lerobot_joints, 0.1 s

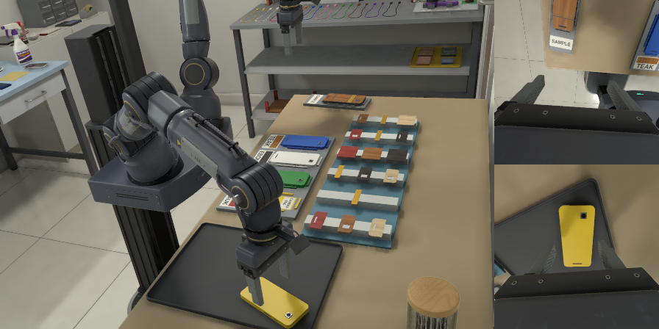R joints 25 49 -6 48 -14 74 -7, 562 -511 53, 0 0 -100, -32 -95 0, 74. L joints 12 -5 -5 101 -20 78 -13, 332 383 229, 0 0 -100, 1 -100 0, 110. Torso joints 482. Base. Camera 866 -1118 712, -40 77 -50, 91 38 -14
{"right_j1.pos": 25.4, "right_j2.pos": 49.2, "right_j3.pos": -5.7, "right_j4.pos": 48.1, "right_j5.pos": -13.6, "right_j6.pos": 73.5, "right_j7.pos": -7.3, "right_grip.pos": 67, "left_j1.pos": 11.9, "left_j2.pos": -4.6, "left_j3.pos": -5.0, "left_j4.pos": 101.0, "left_j5.pos": -20.0, "left_j6.pos": 78.3, "left_j7.pos": -13.2, "left_grip.pos": 100, "t1.pos": 482.4, "forward.pos": 0.0, "left.pos": 0.0, "turn_left.pos": 0.0}

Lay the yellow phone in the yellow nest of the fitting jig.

{"right_j1.pos": 25.4, "right_j2.pos": 49.4, "right_j3.pos": -6.4, "right_j4.pos": 48.6, "right_j5.pos": -13.0, "right_j6.pos": 72.4, "right_j7.pos": -3.6, "right_grip.pos": 67, "left_j1.pos": 11.9, "left_j2.pos": -4.6, "left_j3.pos": -4.9, "left_j4.pos": 101.0, "left_j5.pos": -20.0, "left_j6.pos": 78.3, "left_j7.pos": -13.2, "left_grip.pos": 100, "t1.pos": 482.4, "forward.pos": -0.1, "left.pos": 0.0, "turn_left.pos": 0.0}
